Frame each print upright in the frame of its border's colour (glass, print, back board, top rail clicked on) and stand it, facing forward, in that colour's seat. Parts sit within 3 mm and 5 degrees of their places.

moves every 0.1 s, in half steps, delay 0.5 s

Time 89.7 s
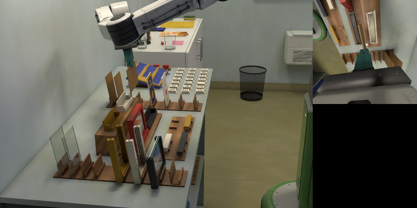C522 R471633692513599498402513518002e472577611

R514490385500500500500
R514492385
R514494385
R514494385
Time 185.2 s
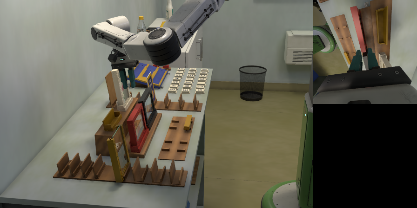C522 R472640648514599497403514518020e501583576

R519502613e450518598
R520502614e454516605
R520502614e461514607
R519504613e468512608
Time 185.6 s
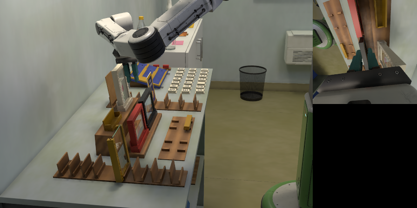C522 R475640665514599497403514518020e489584588

R519508613e475510610
R519510613502500499500e484508611
R519512613e491504611
R520520610e498504608
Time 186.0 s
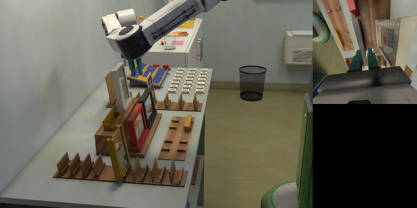C522 R478640688514599497403514518020e478587608

R521528605e507506602
R521536588e513508585
R518544564
R512548536
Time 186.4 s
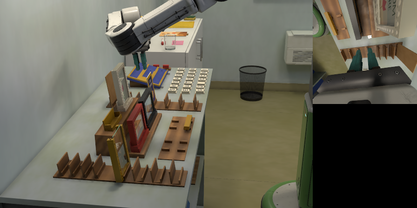C522 R482642712514599497403515518020e472589632

R508544514
R505536502
R504526499
R502516499
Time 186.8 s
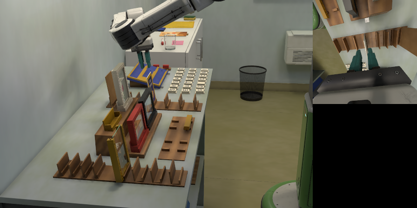C522 R486647734515599497403515518020e473590654

hold
hold
hold
R499502498
